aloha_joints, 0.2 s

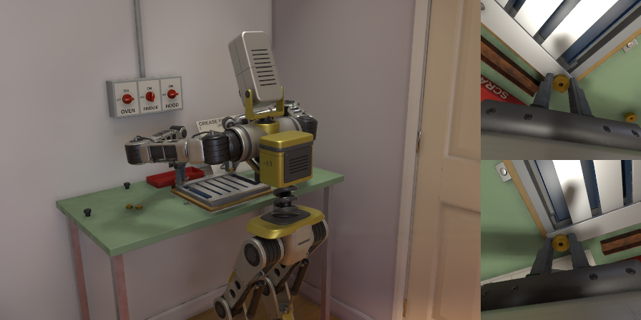R joints 97 38 -102 103 -87 81 72, 439 -147 60, 0 0 -100, 16 99 0, 26. L joints 83 34 -85 99 85 -92 -83, 446 119 60, 0 0 -100, -52 85 0, 26. Torso joints 386. Base. Camera -1125 1067 652, 75 -61 -27, -64 -77 -3
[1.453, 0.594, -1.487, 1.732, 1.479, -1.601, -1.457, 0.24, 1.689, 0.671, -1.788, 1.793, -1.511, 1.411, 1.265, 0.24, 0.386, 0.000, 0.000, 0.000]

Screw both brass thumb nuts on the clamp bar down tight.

[1.458, 0.594, -1.493, 1.731, 1.482, -1.598, -1.963, 0.18, 1.687, 0.672, -1.787, 1.793, -1.513, 1.411, 1.761, 0.18, 0.386, 0.000, 0.000, 0.000]
